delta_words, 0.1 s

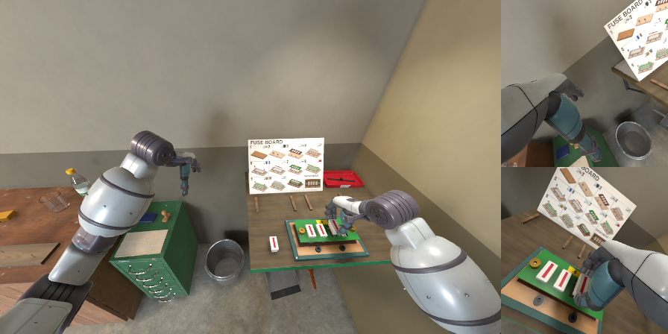R 336 575 389, -1 100 -2, -6 2 100, 48, tips 22 23 153, 34 92 154, 9 92 154. L -251 471 531, 0 100 0, -8 0 -100, 119, tips 21 13 152, 30 -130 154, 6 -130 154. Base. Camera 683, 0 61 80, 100 0 0

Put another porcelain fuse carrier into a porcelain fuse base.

R left 2 down 8 tipaway 0 close 15t504536490i498482496m499483495 L down 1 near 1 tipaway 0 B500500500
